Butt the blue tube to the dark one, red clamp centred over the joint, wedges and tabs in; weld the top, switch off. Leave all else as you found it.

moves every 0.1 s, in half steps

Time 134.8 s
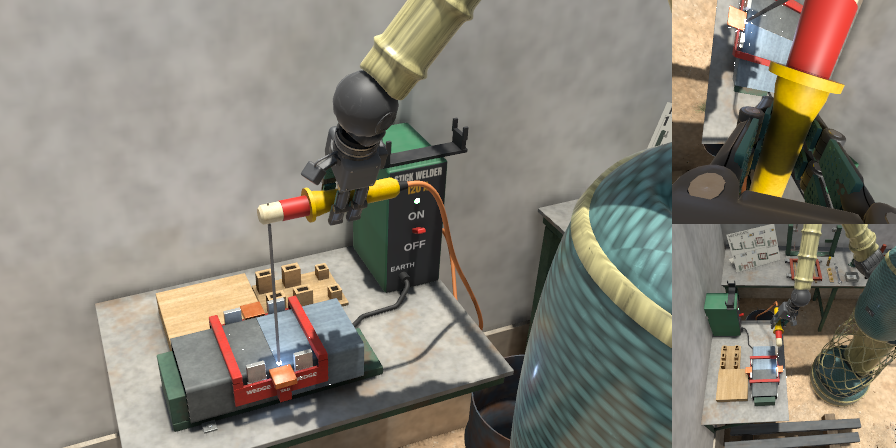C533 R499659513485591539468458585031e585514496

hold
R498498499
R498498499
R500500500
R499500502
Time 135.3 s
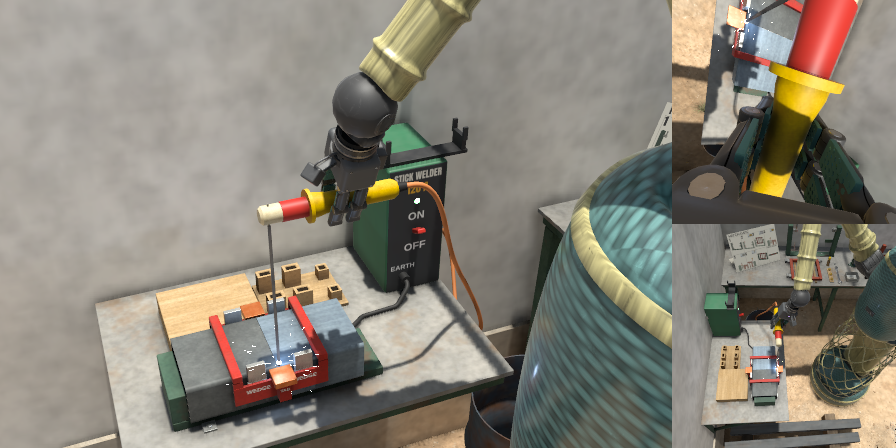C533 R499660514485591539468458585031e584515497

hold
R498498499
R500498500
R500498500
R500498500
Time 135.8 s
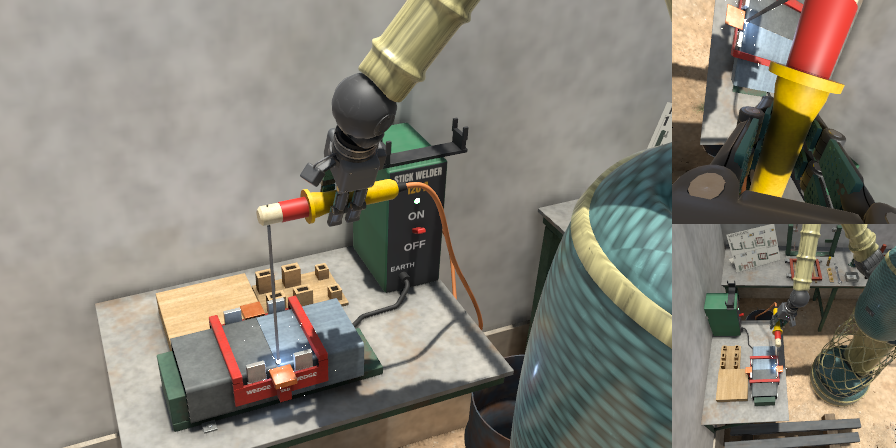C533 R499660514485591539468458585031e584515497

R498500499
R498500499
hold
R500498500
R500498500
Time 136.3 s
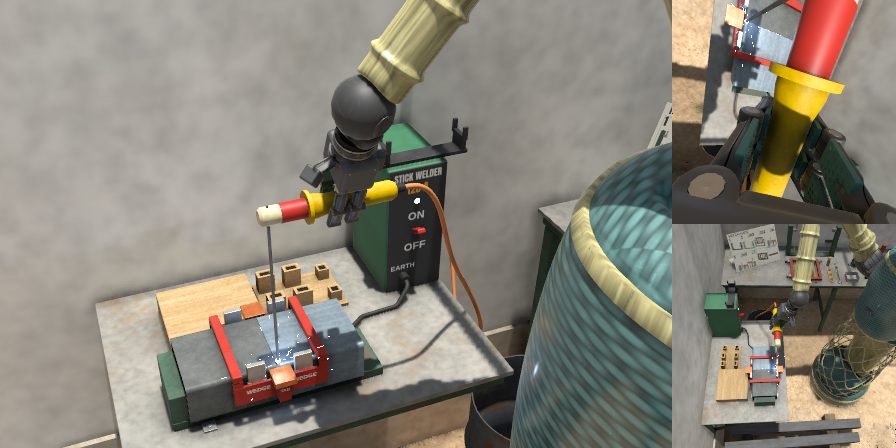C533 R498661515485591539468458585031e583516497

R500498500
R500498500
R498500499
R498500499
R500498500
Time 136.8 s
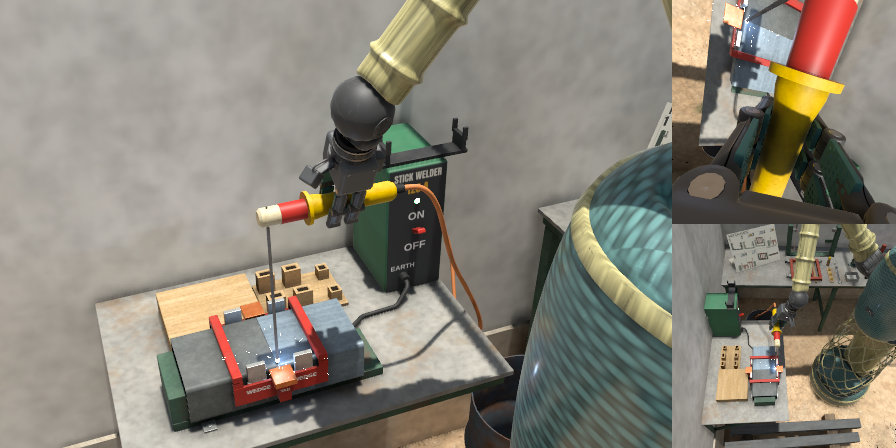C533 R498662515485591540468458585031e582516498

R500498500
R500498500
R500500500
R498500499
R498498499
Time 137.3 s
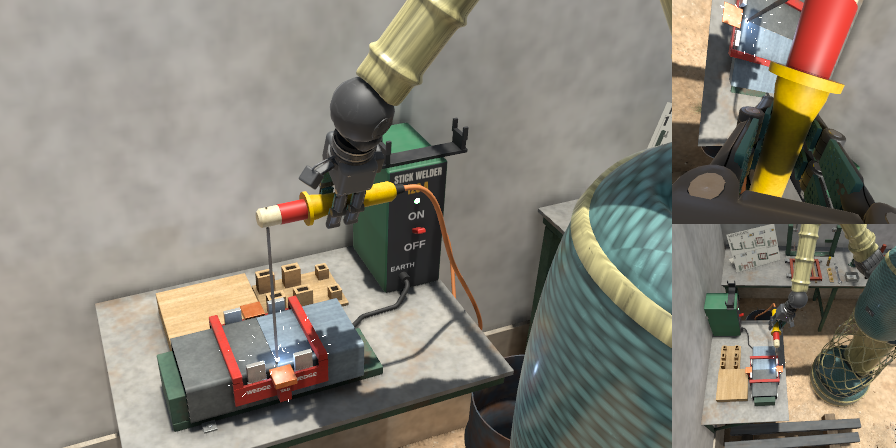C533 R498662516485591539468458585031e582516498

R500498500
R500500500
hold
R500498500
R500498500
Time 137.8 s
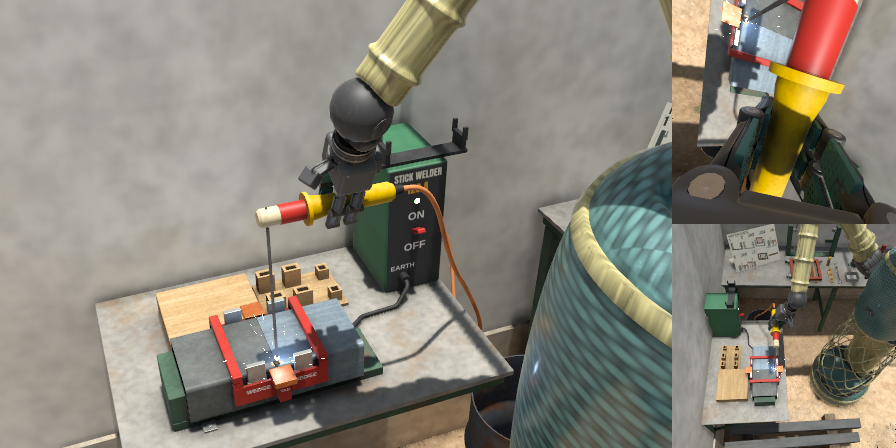C533 R498663516485591539468458585031e582517498

R500500500
R498500499
R498500499
hold
R500498500
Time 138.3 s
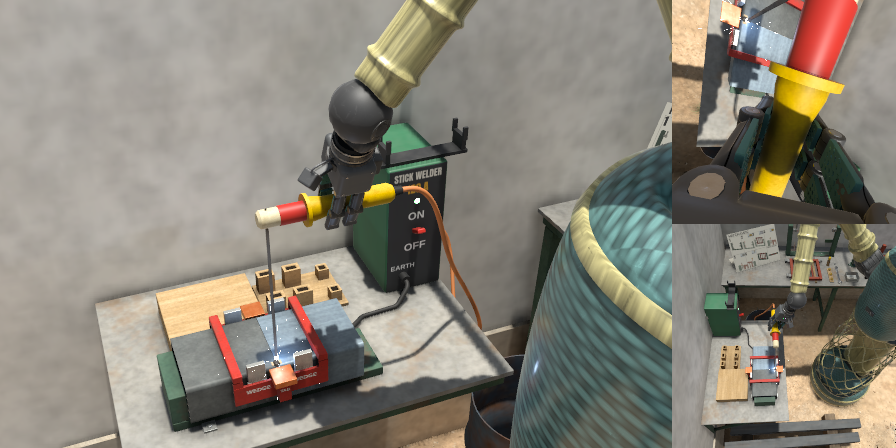C533 R498663517485591539468458585031e581517499

R500500500
R499502502
hold
R500500500
R500502500
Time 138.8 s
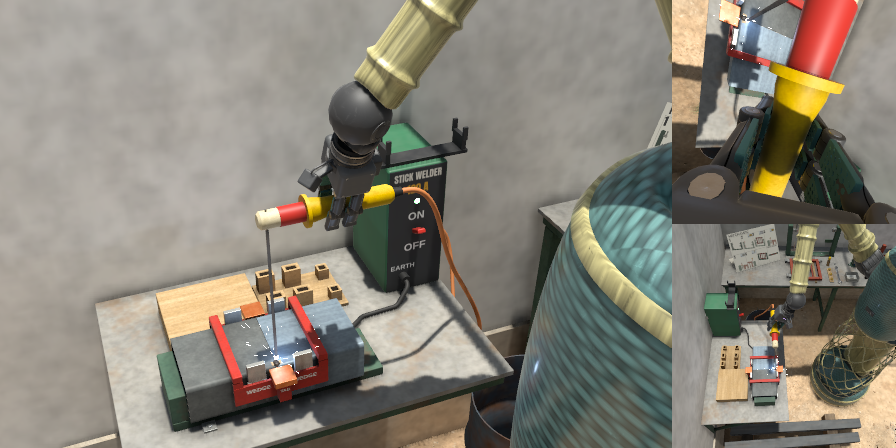C533 R498664517485591539468458585031e581518499

R498502499e499506506
R497502501
R501496498
hold
hold
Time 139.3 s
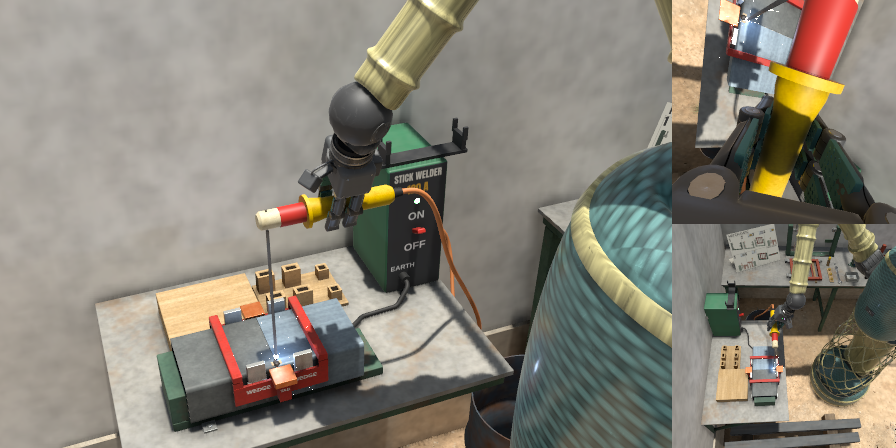C533 R498665517485591539468458585031e581518500

hold
R498498499
hold
hold
hold
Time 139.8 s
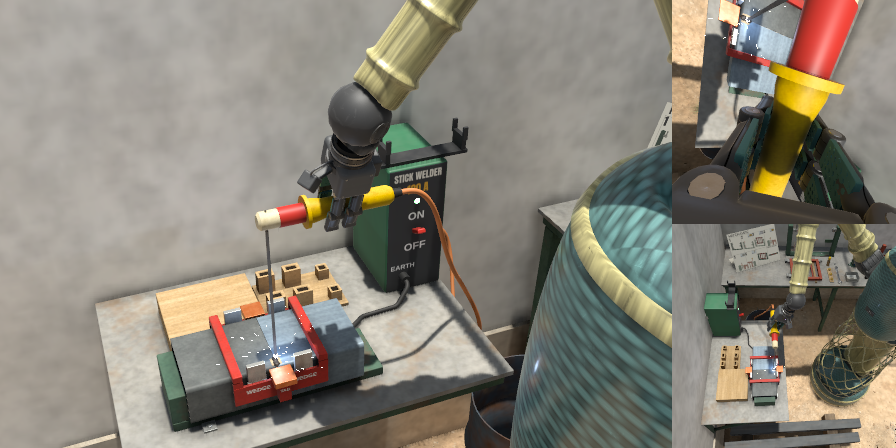C533 R497665517485591539468458585031e580518500

hold
R500500500
hold
R498500499
R498500499
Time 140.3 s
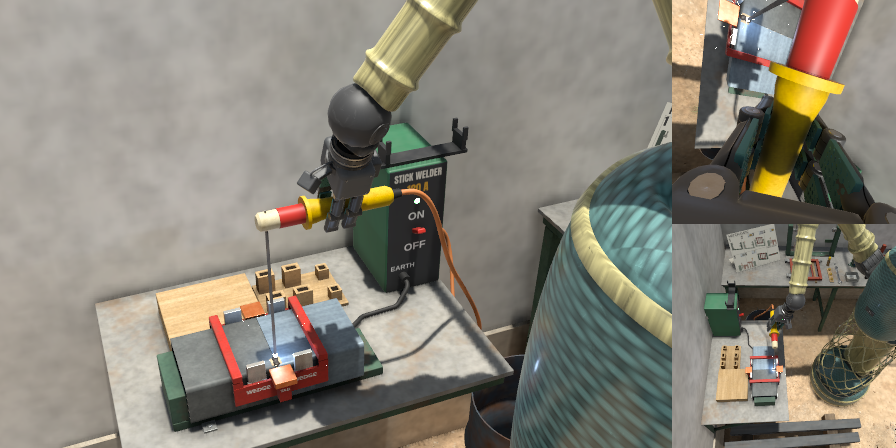C533 R497665518485591539468458585031e580519500

hold
R500500500
hold
R499498502
R497498501
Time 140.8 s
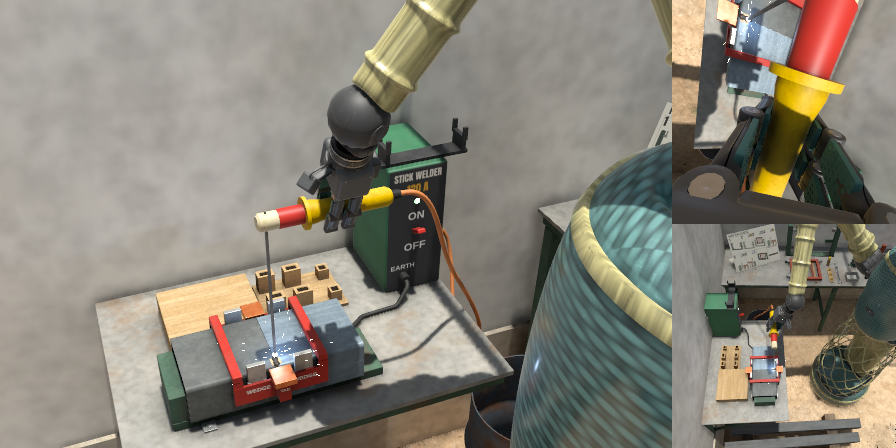C533 R497666518485591539468458585031e580519500

R498500499
hold
R500498500
R500498500
R500500500
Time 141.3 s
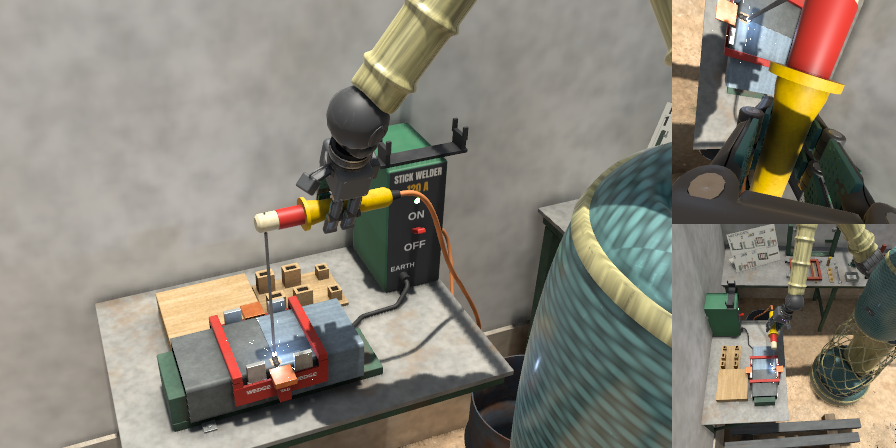C533 R497667519485591539468458585031e579519501

R500500500
R498500499
R498498499
R500498500
R500498500
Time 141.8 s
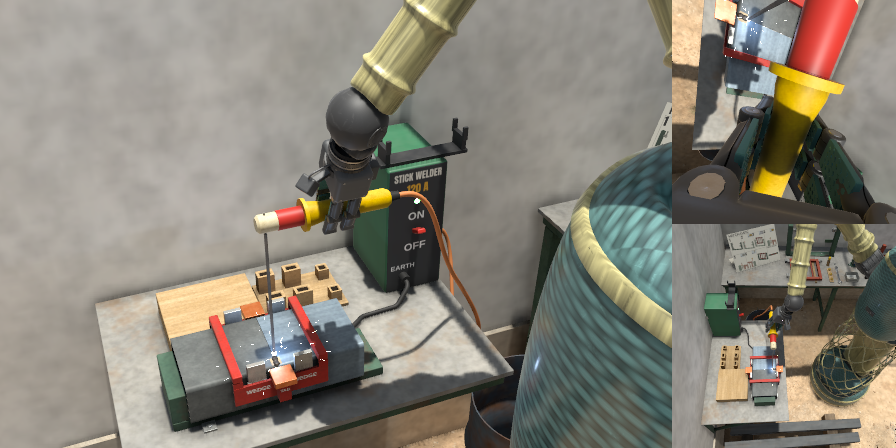C533 R497667519485591539468458585031e579520501

R500500500
hold
R498498499
R498498499
R500498500
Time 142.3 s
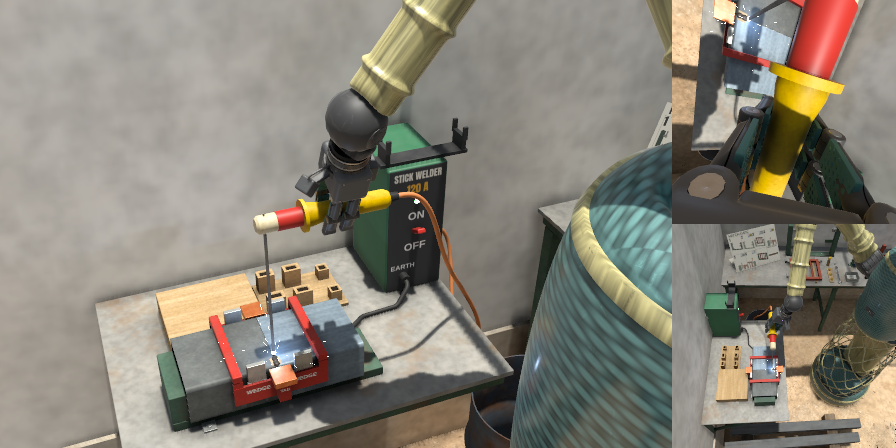C533 R496668520485591539468458585031e578520501

R500500500
R500500500
R500498500
R500498500
R498498499
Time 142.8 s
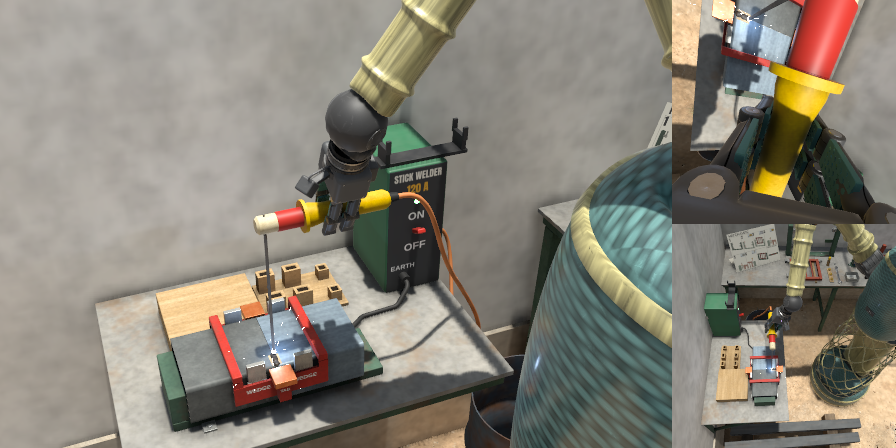C533 R496669520485591539468458585031e578521501

R498500499
hold
R500498500
R499498502
hold
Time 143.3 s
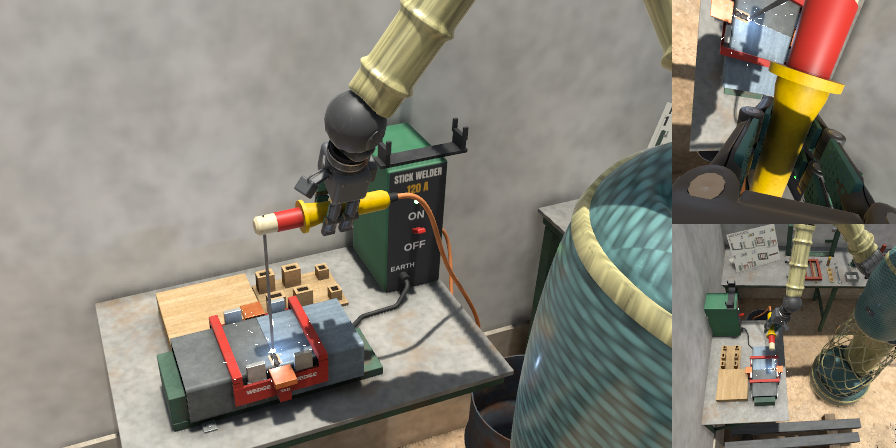C533 R496669521485591539468458585031e577521502

R500500500
R500500500
hold
R498498499
R498500499
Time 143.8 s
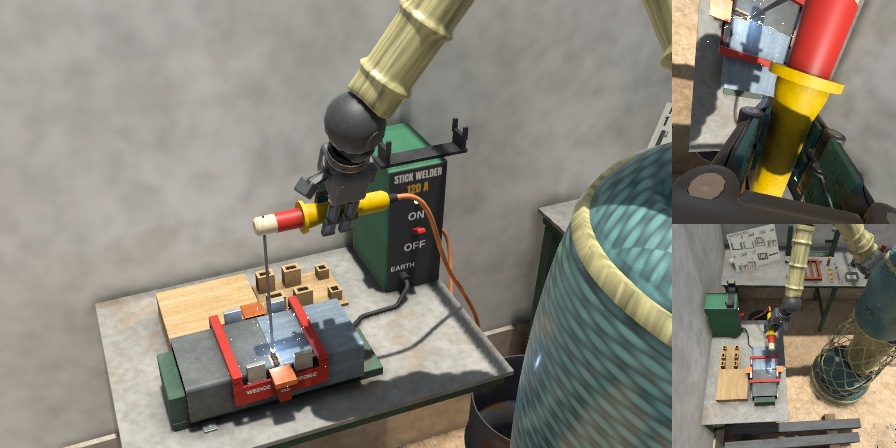C533 R496670521485591539468458585031e577522502

R500500500
R500498500
R500498500
R500500500
R497500501
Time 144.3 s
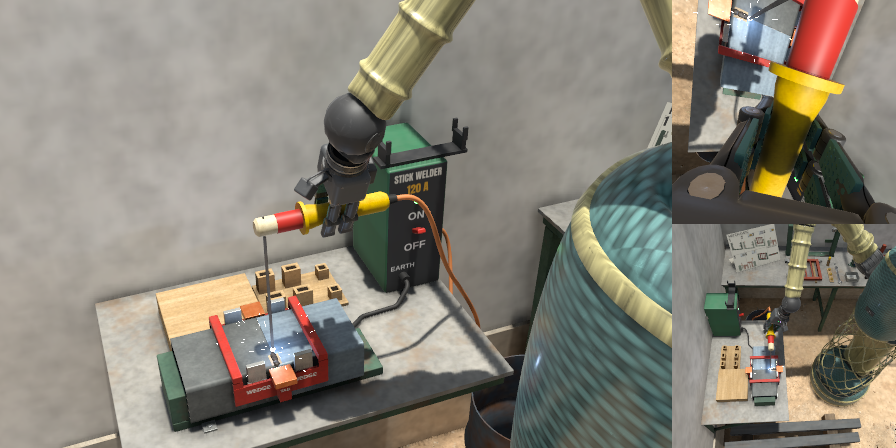C533 R496671522485591539468458585031e576522502

hold
R500498500
R500498500
R500498500
R500500500
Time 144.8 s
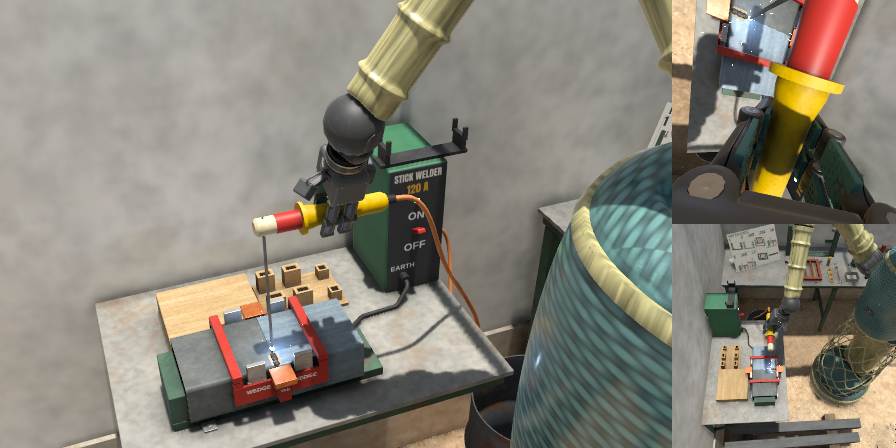C533 R495671523485591539468458585031e576522503

R500500500
R498500499
R498502499
R500502500
R500502500
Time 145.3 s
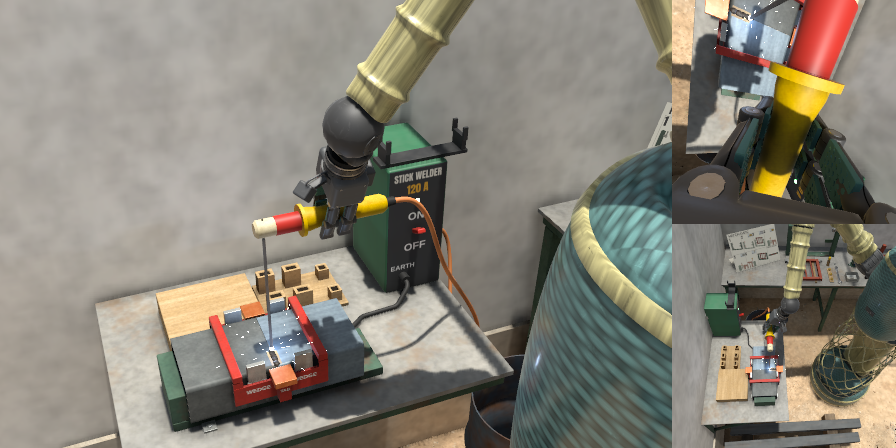C533 R495672523485591539468458585031e575523503

R500502500
R500502500
R499496497
hold
hold
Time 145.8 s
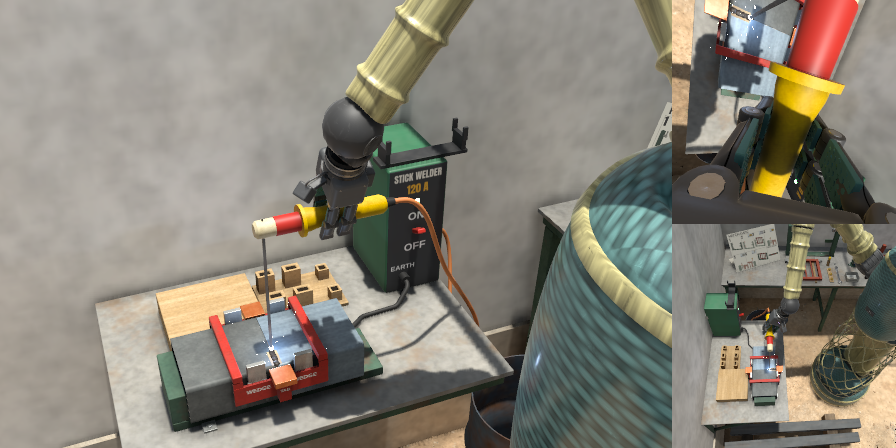C533 R495673523485591540468458585031e575523503

hold
hold
hold
hold
R500498500
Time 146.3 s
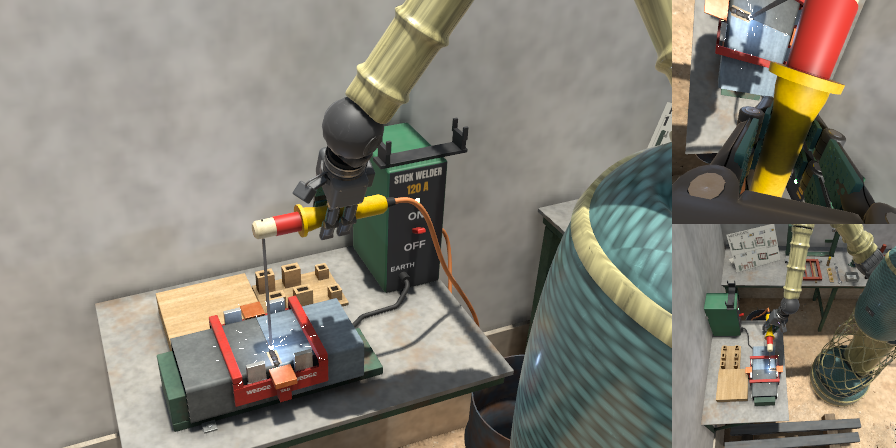C533 R495673523485591540468458585031e575523503

R500500500
R500500500
R500500500
R500500500
hold
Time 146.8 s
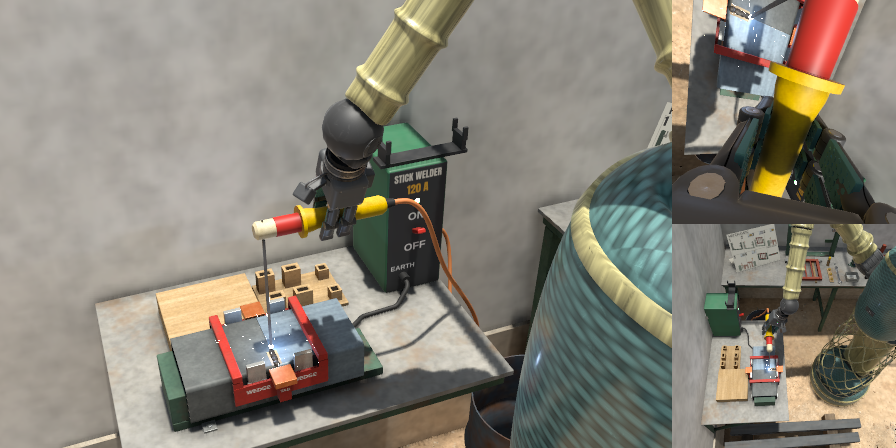C533 R495673524485591540468458585031e574524504

R500500500
hold
R500498500
R500498500
R500500500
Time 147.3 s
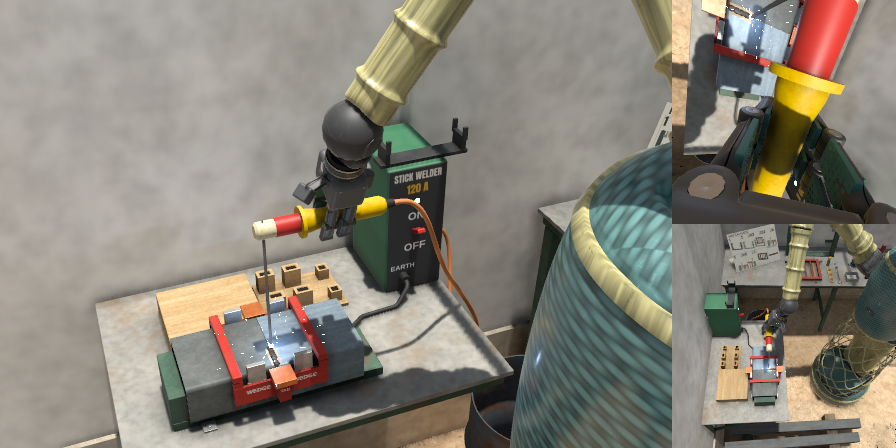C533 R495674524485591539468458585031e574524504

R498500499
R498500499
R500498500
R500498500
R500498500
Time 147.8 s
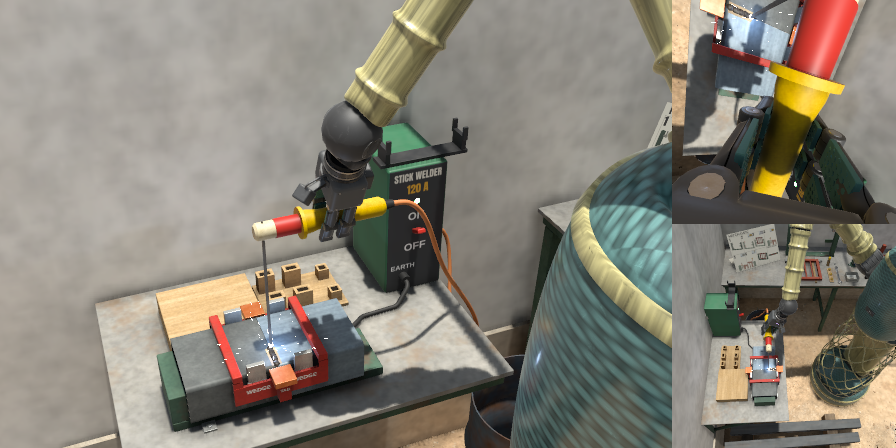C533 R495675525485591539468458585031e574525504

R499500502
hold
R498498499
R498498499
hold
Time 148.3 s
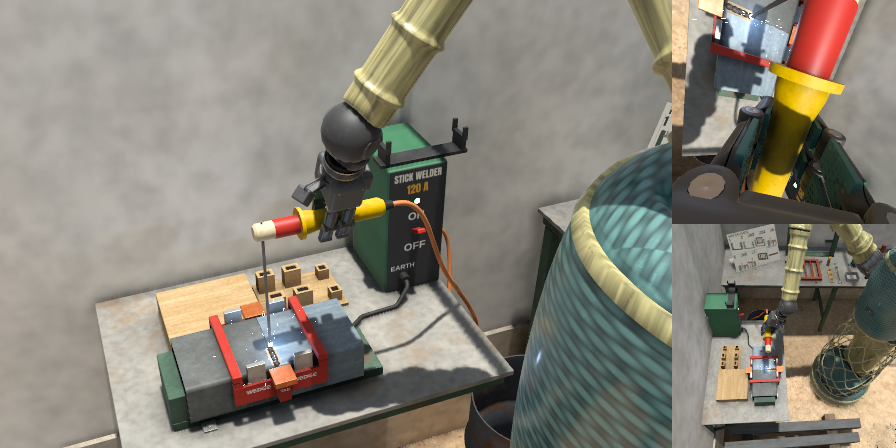C533 R495675525485591539468458585031e573525504

R500498500
R499500502
hold
R500498500
R500498500
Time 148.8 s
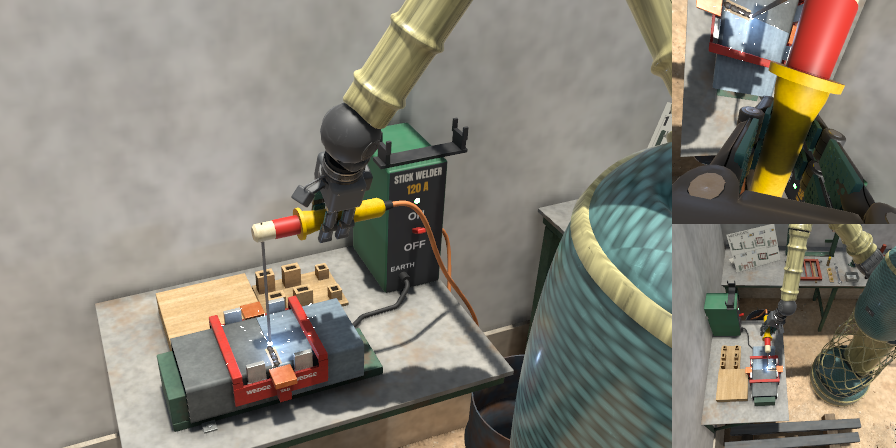C533 R494676526485591539468458585031e573526505

hold
R498500499
R498500499
R500498500
R500498500
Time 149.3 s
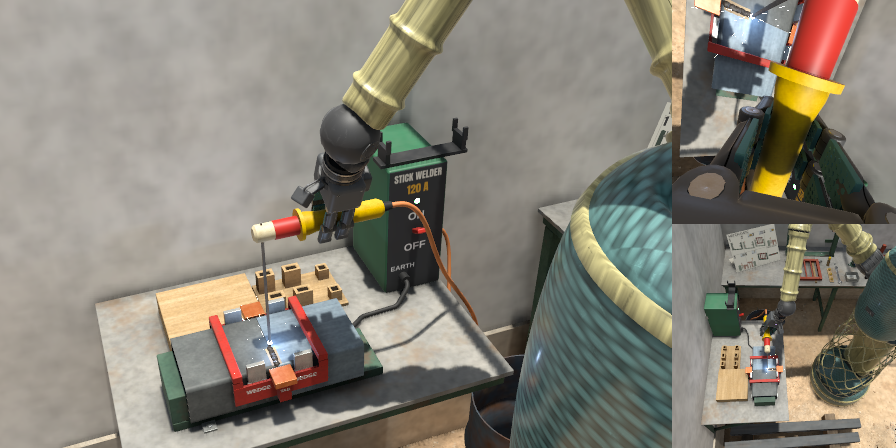C533 R494677526485591540468458585031e572526505

R500498500
R498500499
R498500499
R500500500
R500498500
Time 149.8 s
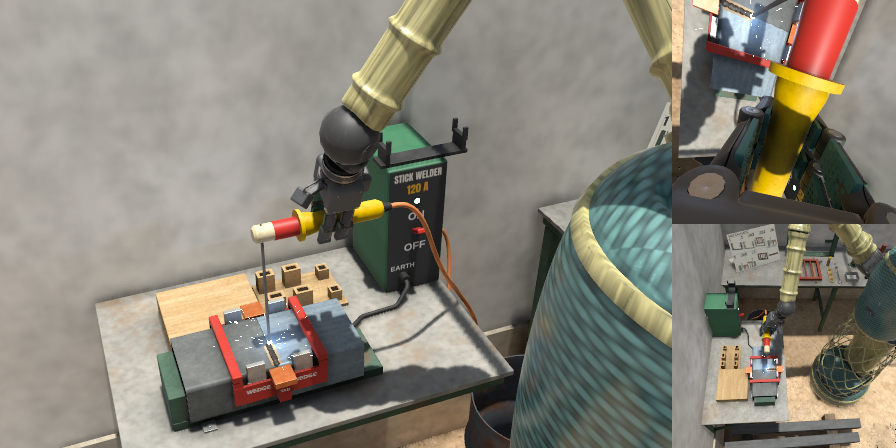C533 R494677527486591540468458585031e572527505

R500498500
R498500499
R498500499
R500500500
R500500500
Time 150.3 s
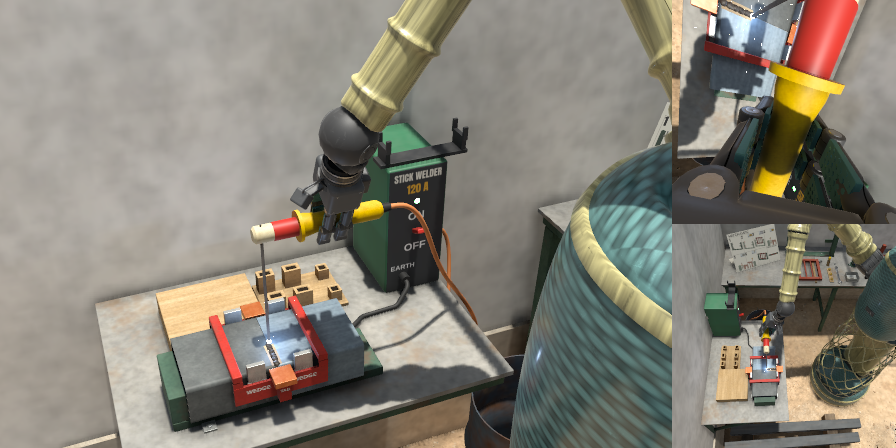C533 R494678528486591540468458585031e571527506

R500500500
R500502500
R498502499
R498502499
R499502502
